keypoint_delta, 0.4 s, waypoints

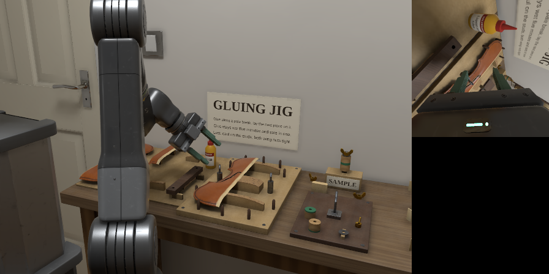R 10 412 1104, 70 69 16, 55 -67 50, 57. Base. Camera 507, 0 31 95, 100 1 0

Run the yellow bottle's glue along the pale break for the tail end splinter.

R444535508574435503490458557 B500500500
